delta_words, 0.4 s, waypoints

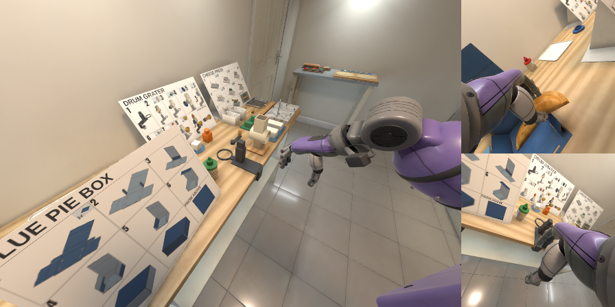R 186 326 292, 0 100 -1, -62 1 78, 72, tips 15 3 124, 20 90 126, 4 91 125, -13 92 122. L -488 390 -179, -6 99 11, 48 13 -87, 34, tips 15 -21 124, 21 -69 125, 4 -70 126, -12 -65 122. Base. Camera 508, 0 66 75, 100 0 0

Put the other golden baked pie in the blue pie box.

R right 0 close 1t500500500i500500500m500500500r500500499 L left 28 down 13 near 59 tipnear 1 ccw 18 tipleft 3 close 15t499485496i500508498m501506498r500501500 B500500500
